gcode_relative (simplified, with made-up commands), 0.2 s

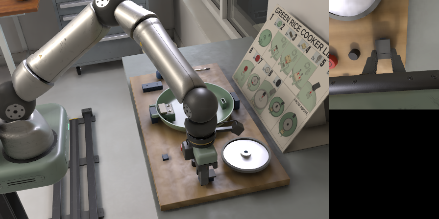R 507 -268 49, 0 0 -100, 2 -100 0, 26. Camera 349 -932 778, 9 79 -60, 98 -17 -7

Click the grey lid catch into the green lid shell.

G91 G1 X0.9 Y2.7 Z20.8 A0.0 B0.0 C0.0 S9.8
